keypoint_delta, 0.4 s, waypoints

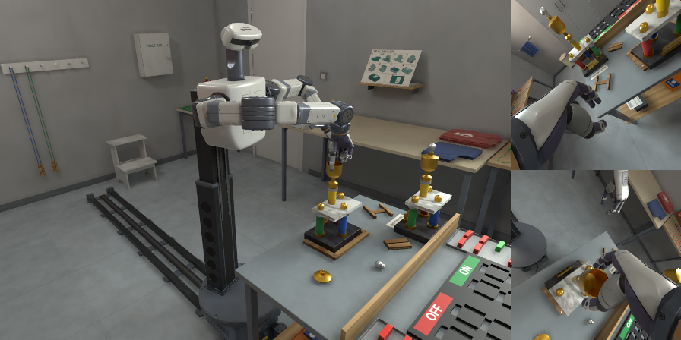R 281 470 1138, -12 96 -25, 42 28 86, 68, tips 15 5 124, 23 88 125, 6 88 126, -10 40 66, -21 39 59. L 371 572 1473, 0 100 0, -68 0 73, 35, tips 15 -22 124, 24 -72 125, 6 -72 126, -10 -40 66, -21 -39 60. Base. Camera 775, -1 38 92, 100 3 0

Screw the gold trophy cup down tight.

R469500501632499498486500499t500500500i500500500m500499500r500500500l500500500 L500500500497501504503500497t500501500i500500500m500500500r500500500l500500500 B500500500
